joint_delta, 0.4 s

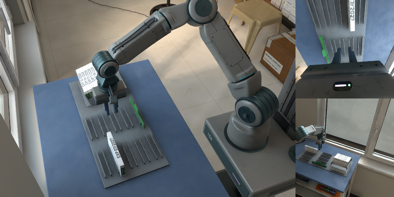R joints -112 -43 -116 98 -43 66 96, 525 -219 139, 0 -1 -100, 100 5 0, 22. Torso joints 524. Base. Camera 648 541 976, -23 -66 -71, -94 34 0

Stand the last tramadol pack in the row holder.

R400516487536510468607500
